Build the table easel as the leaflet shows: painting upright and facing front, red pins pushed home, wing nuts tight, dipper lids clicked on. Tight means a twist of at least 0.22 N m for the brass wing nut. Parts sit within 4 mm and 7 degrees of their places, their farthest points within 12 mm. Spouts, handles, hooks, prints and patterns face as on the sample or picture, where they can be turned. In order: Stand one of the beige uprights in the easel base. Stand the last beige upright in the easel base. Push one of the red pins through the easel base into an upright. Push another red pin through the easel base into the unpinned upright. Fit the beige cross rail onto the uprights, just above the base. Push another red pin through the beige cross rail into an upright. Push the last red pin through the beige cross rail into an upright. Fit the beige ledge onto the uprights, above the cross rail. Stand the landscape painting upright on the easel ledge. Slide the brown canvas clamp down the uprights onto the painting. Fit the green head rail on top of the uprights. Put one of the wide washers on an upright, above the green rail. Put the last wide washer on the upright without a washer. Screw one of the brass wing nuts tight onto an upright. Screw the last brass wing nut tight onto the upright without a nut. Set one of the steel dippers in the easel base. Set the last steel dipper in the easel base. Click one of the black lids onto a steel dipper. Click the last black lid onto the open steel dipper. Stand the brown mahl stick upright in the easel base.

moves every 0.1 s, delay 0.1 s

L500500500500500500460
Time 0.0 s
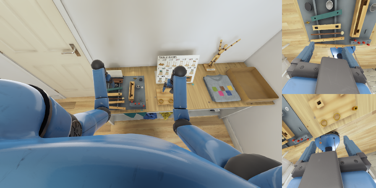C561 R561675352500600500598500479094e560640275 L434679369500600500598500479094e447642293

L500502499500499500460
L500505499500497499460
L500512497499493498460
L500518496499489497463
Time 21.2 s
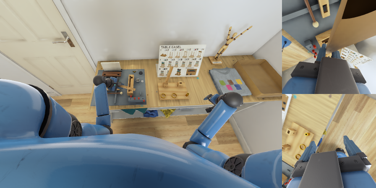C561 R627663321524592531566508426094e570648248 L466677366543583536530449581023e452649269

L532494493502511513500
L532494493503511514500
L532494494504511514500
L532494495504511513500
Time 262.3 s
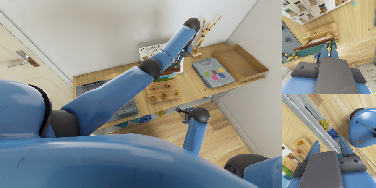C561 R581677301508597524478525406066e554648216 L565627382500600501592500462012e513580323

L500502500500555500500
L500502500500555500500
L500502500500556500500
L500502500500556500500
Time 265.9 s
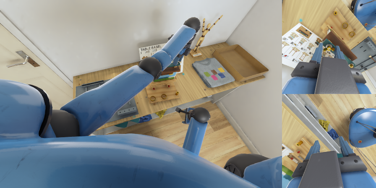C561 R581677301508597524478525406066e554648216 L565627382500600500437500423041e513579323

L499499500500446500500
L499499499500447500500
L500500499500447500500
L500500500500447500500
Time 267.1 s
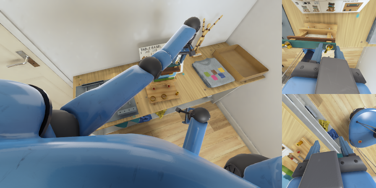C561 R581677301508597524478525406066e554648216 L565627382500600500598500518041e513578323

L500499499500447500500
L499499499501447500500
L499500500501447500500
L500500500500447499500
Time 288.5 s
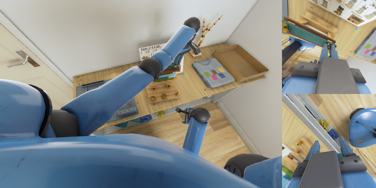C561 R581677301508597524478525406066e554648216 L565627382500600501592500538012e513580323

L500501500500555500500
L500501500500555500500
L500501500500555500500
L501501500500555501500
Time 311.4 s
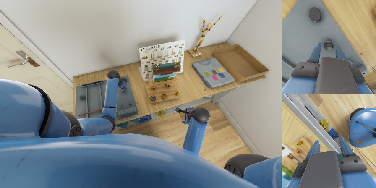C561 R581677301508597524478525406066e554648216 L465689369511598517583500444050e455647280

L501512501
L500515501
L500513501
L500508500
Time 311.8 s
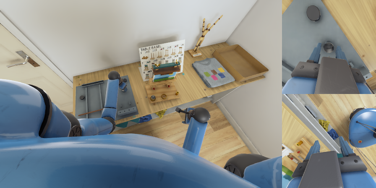C561 R581677301508597524478525406066e554648216 L465694369511598517583500444050e455647280

L500505500
hold
L500500500
L500500500500500500460
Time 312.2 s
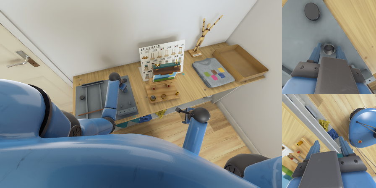C561 R581677301508597524478525406066e554648216 L465696369511598517583500444050e455647280

L500500500500500500460
L500500500500500500460
L500499500500500500460
L500499500500500500490
L500500500500500500490
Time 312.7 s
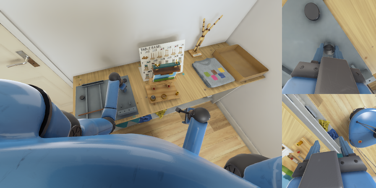C561 R581677301508597524478525406066e554648216 L465697369511598517583500444036e455647280

L500499500500500500490
L500493500
L501486500
L504477499
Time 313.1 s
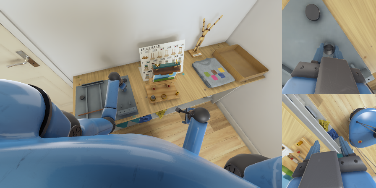C561 R581677301508597524478525406066e554648216 L465695369511598517583500444035e455647280

L510471497
L526479492501501499500
L542491488
L551498487
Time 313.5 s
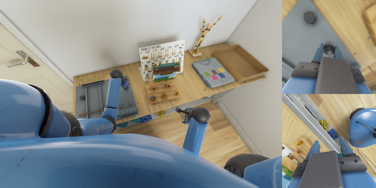C561 R581677301508597524478525406066e554648216 L473685367512598518583500444035e456647280

L553500488500501499500
L552498490
L552495491501501499500
L551492489
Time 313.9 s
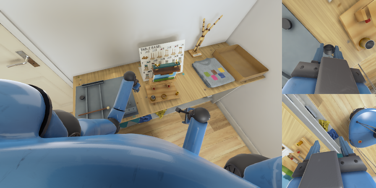C561 R581677301508597524478525406066e554648216 L496684362513597518582500443035e461647278

L550490486501501499500
L550488484501502498500
L549488483501503498500
L550492485
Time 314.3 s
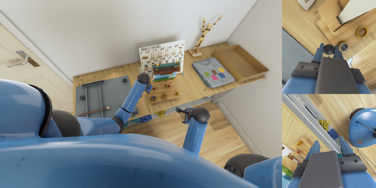C561 R581677301508597524478525406066e554648216 L518680356514597520581500441035e468646279

L551497490499502499500
L552503495498502500500
L551508500498502501500
L544515502499501502500
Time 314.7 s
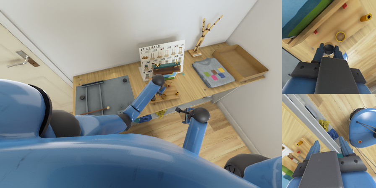C561 R581677301508597524478525406066e554648216 L541680352515597518579499439035e478643284

L534520501499500501500
L519519500499500500500
L507514500
L501508501
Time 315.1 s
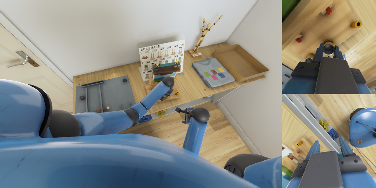C561 R581677301508597524478525406066e553648216 L554688352513598516579500438035e488637288

hold
hold
hold
L499502499499501501500
L499503498498501502500
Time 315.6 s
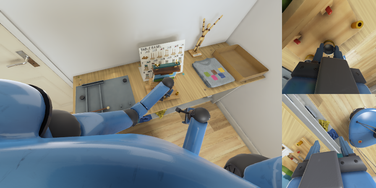C561 R581677301508597524478525406066e553648216 L554689352513598516579500438035e488637288

L499505499
L500507500
L500507500
L500506500
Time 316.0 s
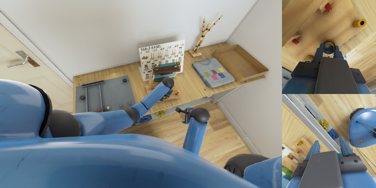C561 R581677301508597524478525406066e554648216 L554691352512598515578500438035e489637289

L500504499
hold
hold
L499501499499500500515
hold
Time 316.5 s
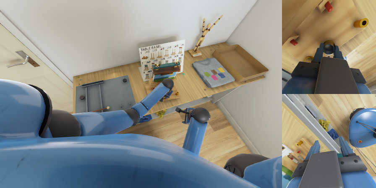C561 R581677301508597524478525406066e554648216 L554693352512598515578500438035e489637289

hold
hold
L500499501
hold
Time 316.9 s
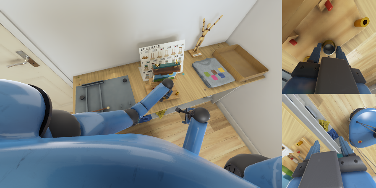C561 R581677301508597524478525406066e554648216 L554693352512598514578500438050e488637289

L500496500
L500490500
L499481500
L495471500
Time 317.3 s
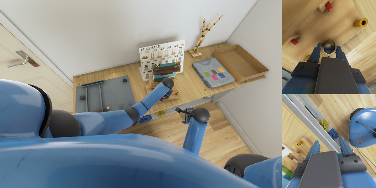C561 R581677301508597524478525406066e554648216 L554692352512598514578500438050e489637289

L482472498500499500500
L464484497499498501500
L451496498499498501503
L447503501499498501500
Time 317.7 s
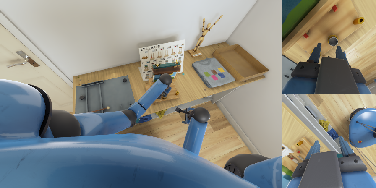C561 R581677301508597524478525406066e553648216 L545681351511598514579500439050e484639287

L448504507498498501500
L450502515498498502500
L454500524498499502500
L458500530498499503500
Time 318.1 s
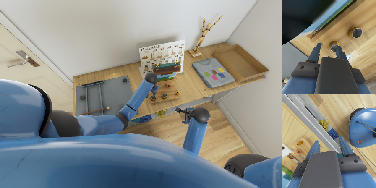C561 R581677301508597524478525406066e554648216 L526682354510599512581499441054e473644284

L460501534498499503500
L460503534498499503500
L459506533498499502500
L459508531497499502500
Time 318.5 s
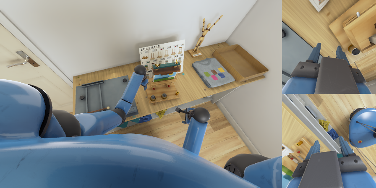C561 R581677301508597524478525406066e553648216 L504683369506599509582500442053e469642292

L458509530497499503500
L458509529498499503500
L457506529498499502500
L457500530498500502500
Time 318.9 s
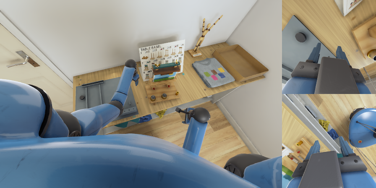C561 R581677301508597524478525406066e554648216 L486687382503600504582500443053e465637302

L460500528498500502500
L464504524498499502500
L474509517
L487511509500500501500
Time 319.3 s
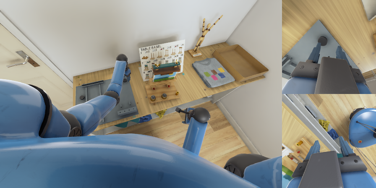C561 R581677301508597524478525406066e554648216 L468688394500600500583500444053e460629315

L496510502
hold
hold
hold
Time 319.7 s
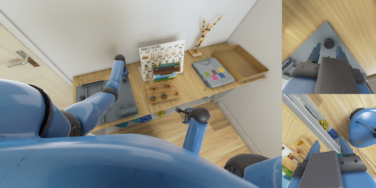C561 R581677301508597524478525406066e554648216 L464692396500600500583500444053e458627317

L500500500
L500503501
L501508501
L501512500
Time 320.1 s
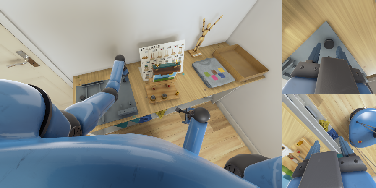C561 R581677301508597524478525406066e554648216 L464692396499600500583500444053e459627317

L500513500
L500510500
L500505500
L500502500
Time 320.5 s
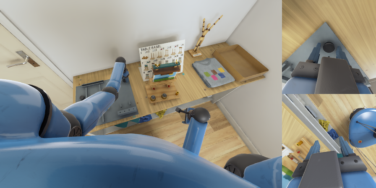C561 R581677301508597524478525406066e554648216 L465698397499600500583500444053e459626318

hold
hold
L500499500500500499460
L500499500500500499460
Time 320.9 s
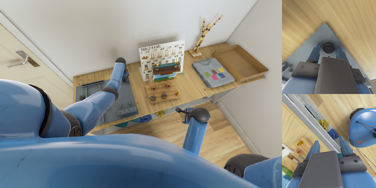C561 R581677301508597524478525406066e554648216 L465698397499600500583500444053e459626318

L500500500500500500460
L500500500500500500460
L500500500500500500490
L500500500500500500490
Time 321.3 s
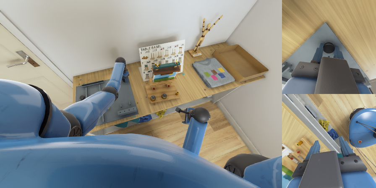C561 R581677301508597524478525406066e554648216 L465698397500600500583500444037e459626318

L500499500500500500490
L500494500
L501486499
L503476497
L509472493
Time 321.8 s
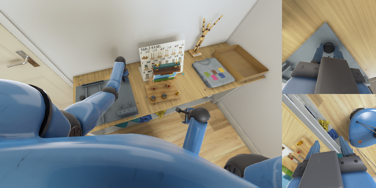C561 R581677301508597524478525406066e554648216 L465695397500600500583500444037e459627317

L522480483501500500500
L535491474501501500500
L541499469501501499500
L543500468501501499500
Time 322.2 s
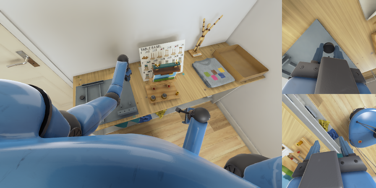C561 R581677301508597524478525406066e554648216 L474687390500600502583501444037e462632310

L543498468500501499500
L543494469500501498500
L542492469501502498500
L541491469502502499500
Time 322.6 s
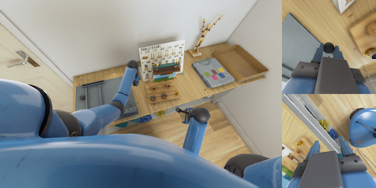C561 R581677301508597524478525406066e554648216 L490686378501600503582501443037e467639299

L540491467502501499500
L539492465502501498500
L539494466
L542495470500501499500
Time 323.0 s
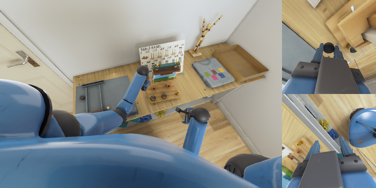C561 R581677301508597524478525406066e554648216 L511682361504600507581501441037e472642289

L546497478499502500500
L550498487
L552498495498501501500
L551499500497501502500
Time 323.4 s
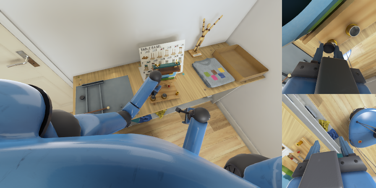C561 R581677301508597524478525406066e554648216 L531681352504600506579501439037e480641288

L547503502496501502500
L539508502497501501500
L523511502498500501500
L509512501
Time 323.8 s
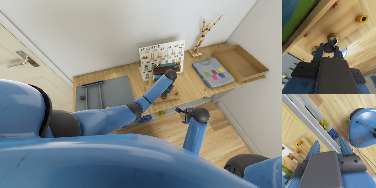C561 R581677301508597524478525406066e553648216 L549682352500600501578501438037e494631296

L502507500
L500502500
hold
hold
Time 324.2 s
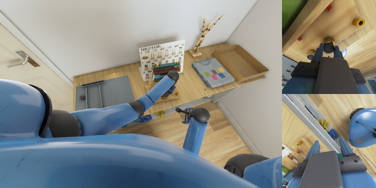C561 R581677301508597524478525406066e554648216 L554685352500600500579500438037e496629297

L499504500499500500500
L499507500
L499509500499501500500
L499510500
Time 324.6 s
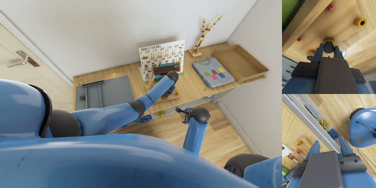C561 R581677301508597524478525406066e553648216 L554687352500600499579500438037e496629297

L500512500500500500500
L499515499
L499516499
hold
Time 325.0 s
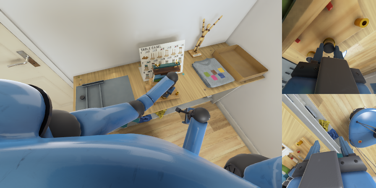C561 R582677302508597524478525406066e554649218 L554689353500600500578500438037e497628299

L499515499499500501500
hold
hold
L499510499
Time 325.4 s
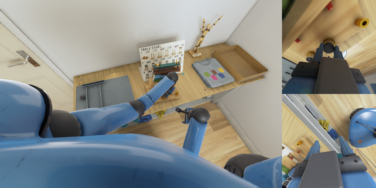C561 R582677302508597524478525406066e554649217 L554689353500600500578500438037e497628299

L499505499
L499500499
L500496499
L500495499
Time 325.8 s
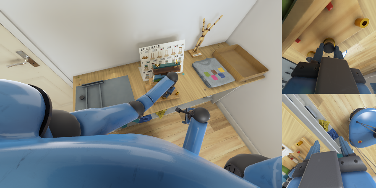C561 R581677301508597524478525406066e553648216 L554689352499600499578500438037e496629297

hold
hold
hold
L499502500
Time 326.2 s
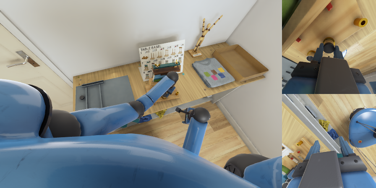C561 R581677301508597524478525406066e554648217 L554688352500600499578500438037e496629297

L499504500500500500515
L499503500
hold
hold
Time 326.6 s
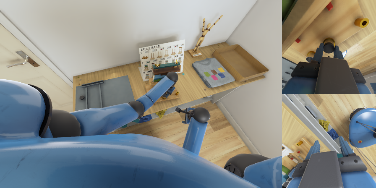C561 R581677301508597524478525406066e553648216 L554689352500600499578500438037e496629297

L500500500
hold
L501499500
L500493499
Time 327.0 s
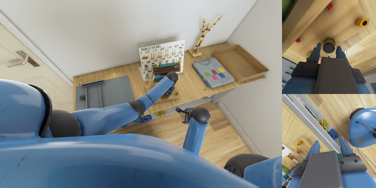C561 R581677301508597524478525406066e554648216 L554689352500600499578500438052e496629297

L498486499
L491479500
L481476500501501499500
L467486498503501497500
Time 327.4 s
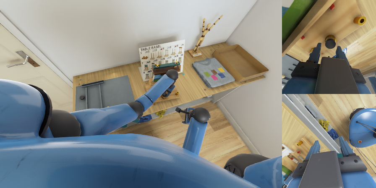C561 R581677301508597524478525406066e553648216 L552683352500600499578500438052e495630297

L453500496503501496500
L447507496503502497500
L447508496503502497500
L448508497503502497500
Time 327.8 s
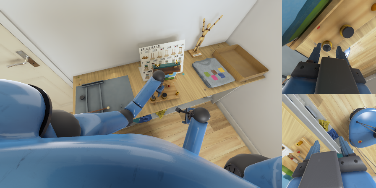C561 R581677301508597524478525406066e554648216 L531681350505600505576499436052e481640289

L448507499502502497500
L447505501501502498500
L447505503501502498500
L448505505501502498500
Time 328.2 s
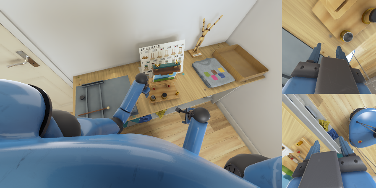C561 R581677301508597524478525406066e553648216 L508684350510599507574497433052e467647279

L448505507501502497500
L448504509501502498500
L448505509501502498500
L448505508501501498500
